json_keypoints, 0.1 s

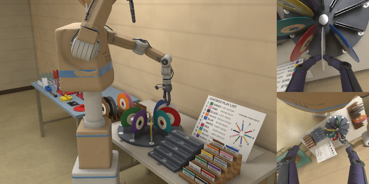R 237 57 790, 14 0 -99, 0 100 0, 126, tips 0 -74 146, 0 74 147. L 462 364 193, 3 -7 -100, -30 95 -7, 2, tips 0 9 146, 0 -9 146. Base. Camera 237 -1470 880, 1 95 -31, 100 -2 -1
{"right": {"points": [219.6, 56.4, 908.4, 236.7, -16.1, 789.4, 236.6, 130.0, 790.0], "thumb": [0.0, -74.4, 146.1], "index": [0.0, 73.6, 146.7]}, "left": {"points": [458.9, 372.6, 312.4, 459.0, 374.7, 192.0, 465.4, 354.2, 193.6], "thumb": [0.0, 8.7, 145.6], "index": [0.0, -9.4, 146.3]}, "base": [0.0, 0.0, 0.000]}

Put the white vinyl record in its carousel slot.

{"left": {"points": [456.7, 374.6, 329.9, 454.4, 384.6, 208.8, 465.3, 348.1, 211.6], "thumb": [0.0, 17.8, 145.6], "index": [0.0, -17.5, 146.2]}, "base": [0.1, -0.1, 0.000]}
